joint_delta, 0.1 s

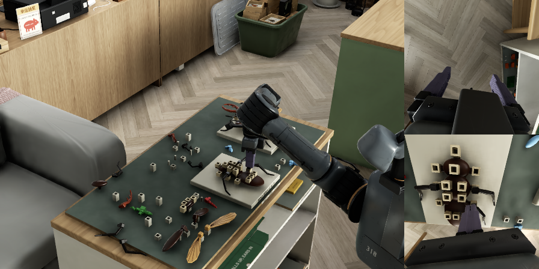R joints 137 30 75 112 63 32 -14, 51 -666 924, 0 1 -100, -78 -62 -1, 0. L joints 23 -10 -37 90 13 -115 26, 462 -37 707, 0 0 -100, 0 -100 0, 94. Torso joints 246. Base. Camera 1135 634 2110, -47 -70 -54, -84 55 2

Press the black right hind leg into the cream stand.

R505494490497506512503505 L500500500499500500500500 B500500500
